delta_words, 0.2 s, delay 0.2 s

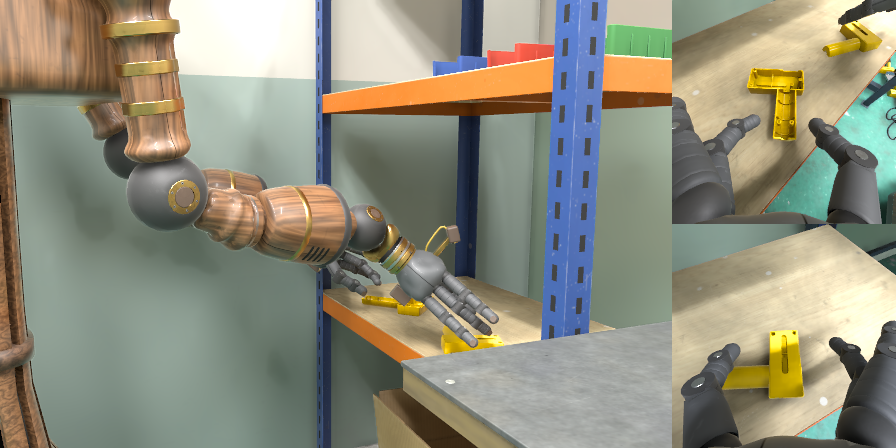R 225 291 1010, 78 62 -4, -3 -4 -100, 105, tips 0 -62 145, 23 102 129, 0 61 147, -23 102 129. L 65 298 1280, 75 57 -33, -43 5 -90, 56, tips 0 39 145, 23 -103 129, 0 -36 147, -23 -103 129. Camera 873, 0 14 99, 100 0 0

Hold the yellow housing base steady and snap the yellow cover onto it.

R away 1 tipaway 0 close 10t500503500i500500500m500492500r500501499 L right 1 down 27 near 1 tipaway 0 close 32t500482500i500499499m500517500r500499499
